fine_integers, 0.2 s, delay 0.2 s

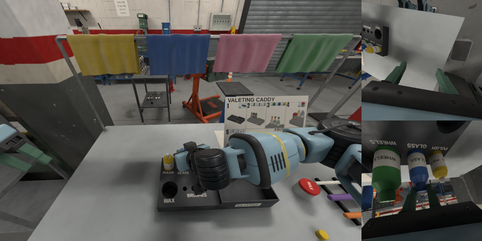R 492 -30 950, 73 26 -64, -33 94 0, 25. L 416 410 1023, 1 -36 -93, 0 93 -36, 75. Base. Camera 194 -5 1336, 79 -4 -61, -5 -100 0
49185,-3049,94986,-3871,22354,1773,2542,41629,41030,102257,19,30818,-5689,7513,0,0,0

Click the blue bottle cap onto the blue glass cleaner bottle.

49309,-3041,93645,-3900,22489,1755,0,41723,41042,102246,18,30823,-5691,7513,-4,1,1
